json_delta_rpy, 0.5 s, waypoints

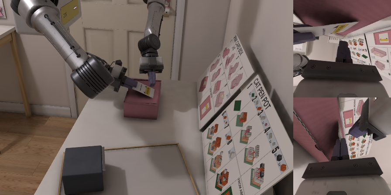R 385 -145 906, 94 1 -34, 34 0 94, 0. L 462 -147 926, 18 -72 -67, 97 26 -2, 0. Base. Camera 547 -1199 1473, -9 86 -51, 99 12 3

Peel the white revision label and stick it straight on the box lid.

{"right": {"position": {"x": 0.2, "y": 0.2, "z": -13.3}, "rotation": {"roll": 0.0, "pitch": 1.4, "yaw": 0.0}, "grip": 0.02}, "left": {"position": {"x": -2.9, "y": 0.7, "z": -35.7}, "rotation": {"roll": 0.1, "pitch": -1.6, "yaw": 0.5}}}
